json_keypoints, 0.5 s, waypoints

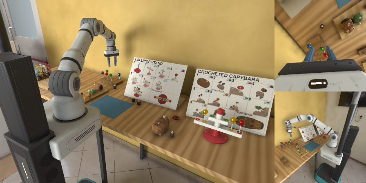R 719 229 185, -1 -2 -100, -85 53 0, 42. Base. Camera -457 -675 631, 79 45 -43, 49 -87 -1
{"arm": {"points": [720.7, 231.5, 304.5, 745.3, 213.2, 184.5, 693.0, 245.6, 184.6]}, "base": [0.0, 0.0, 0.000]}

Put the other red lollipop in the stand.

{"arm": {"points": [750.1, 322.6, 243.5, 774.8, 305.2, 123.3, 723.1, 338.8, 123.6]}, "base": [-0.1, 0.0, 0.000]}
